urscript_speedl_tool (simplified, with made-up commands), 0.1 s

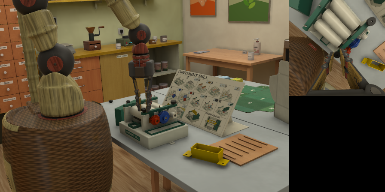R -24 384 1191, 0 100 0, 98 0 -18, 21. Base. Camera 1254, -2 28 96, 100 6 0

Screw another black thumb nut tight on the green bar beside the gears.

speedl(in_tool([0.000, 0.000, 0.000, 0.00, 0.00, 0.00]), a=5)
rq_move(233)
set_base([0.000, 0.000, 0.00])
